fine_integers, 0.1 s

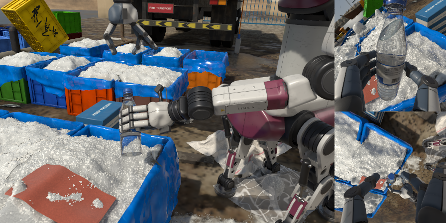R 588 -276 656, 0 2 -100, -97 25 1, 48, tips 0 -34 145, 23 101 131, 0 32 146, -23 102 129. L 630 -115 454, 59 -67 -45, -78 -33 -53, 56, tips 0 37 144, 23 -37 147, 0 -37 147, -23 -37 147. Camera 906 589 809, -46 -80 -38, -88 48 4
58840,-27643,65638,-19145,24762,297,4824,0,-3368,14469,2303,10090,13074,0,3226,14649,-2303,10243,12912,62951,-11459,45446,19086,-17456,15825,5599,0,3686,14440,2303,-3673,14698,0,-3683,14680,-2303,-3692,14660

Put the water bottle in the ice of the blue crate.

58816,-27612,65623,-19150,24785,265,4859,0,-3406,14484,2303,10375,12789,0,3250,14666,-2303,10206,12924,64144,-9672,44009,18678,-21086,14244,4134,0,1472,13912,2303,-2324,14491,0,-2337,14474,-2303,-2353,14452
